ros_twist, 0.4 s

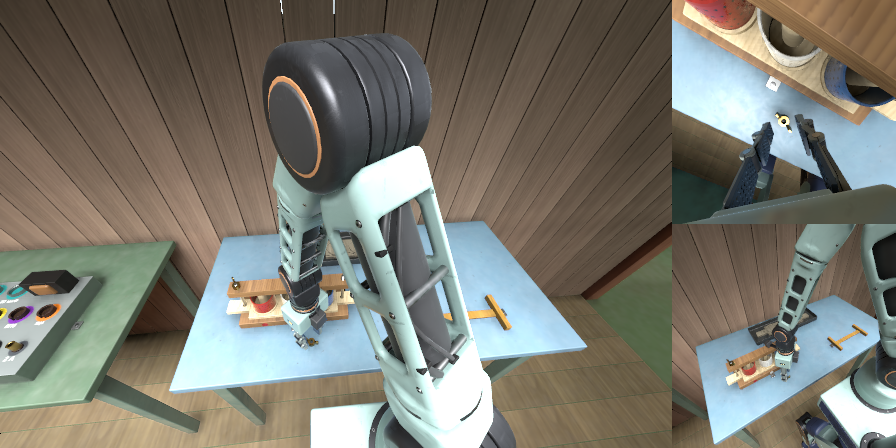R 291 175 51, 1 0 -100, 71 -71 0, 41. Base. Camera 3 128 718, 74 -6 -67, -8 -100 0

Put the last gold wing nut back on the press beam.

twist: {linear: {x: -0.002, y: 0.000, z: -0.058}, angular: {x: 0.00, y: 0.00, z: 0.01}}
gripper: {position: 0.041}
cmd_vel: {linear: {x: 0.000, y: 0.000}, angular: {z: 0.000}}
